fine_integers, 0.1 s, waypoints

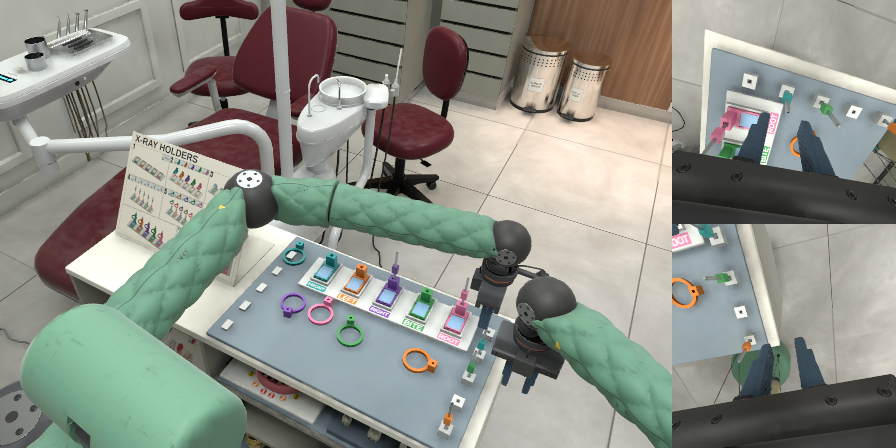R 598 -338 198, 1 0 -100, 2 -100 0, 26. L 765 -240 151, 0 0 -100, -100 -5 0, 34. Base. Camera -76 -323 1055, 68 36 -64, 48 -88 1
59776,-33790,19784,-31409,-279,-84,2606,76519,-23980,15098,-22723,21665,32,3406,0,0,0

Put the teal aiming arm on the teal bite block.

59817,-33691,19772,-31333,-262,-8,2606,76365,-24771,14285,-22182,22297,-37,3406,0,0,0
